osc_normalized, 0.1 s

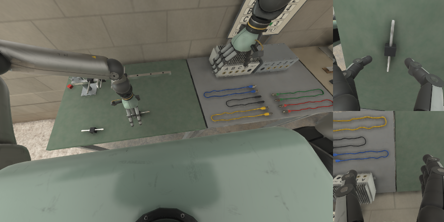R 473 -348 347, 0 0 -100, 0 100 0, 126, tips 0 -75 145, 23 74 147, 0 74 147, -23 74 147. L 446 139 88, -3 -1 -100, 100 8 -3, 66, tips 0 42 145, 23 -102 130, 0 -41 146, -23 -102 129. Base. Camera 117 -10 703, 43 -6 -90, -14 -99 0

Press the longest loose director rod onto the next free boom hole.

[0.000, 0.000, 0.000, 0.000, 0.000, 0.000, -1.00, 0.000, 0.000, 0.000, 0.000, 0.000, 0.000, 0.000, 0.000, 0.000, 0.000, 0.000, 0.000, 0.000, 0.000, 0.000, 0.000, 0.000, 0.000, -0.05, 0.000, 0.000, 0.000, 0.000, 0.000, 0.000, 0.000, 0.000, 0.000, 0.000, 0.000, 0.000, 0.000, 0.000, 0.000]
